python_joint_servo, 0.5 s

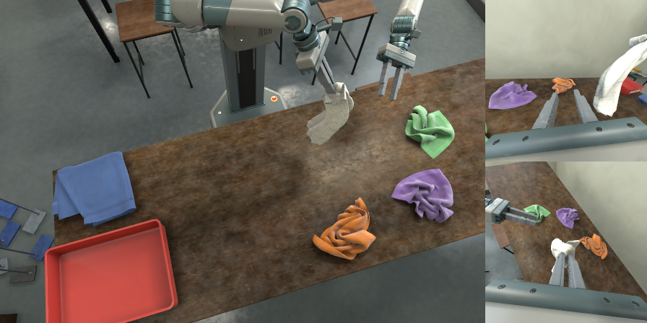R joints 137 14 -107 81 -54 62 10, 644 83 458, 37 41 -83, 80 -60 5, 8. L joints 127 83 -120 125 -104 24 -132, 629 340 294, 80 -50 -34, -36 -85 40, 40. Torso joints 712. Base. Camera 1141 -300 1238, -40 7 -91, 27 96 -4
right.servo_j([2.385, 0.239, -1.870, 1.415, -0.937, 1.074, 0.176])
right.gripper.move(0.008)
left.servo_j([2.219, 1.448, -2.099, 2.180, -1.817, 0.427, -2.312])
left.gripper.move(0.040)
torso.move(0.712)
base.move(0.000, 0.000, 0.000)

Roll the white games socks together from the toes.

right.servo_j([2.455, 0.243, -1.921, 1.411, -0.914, 0.980, 0.534])
right.gripper.move(0.007)
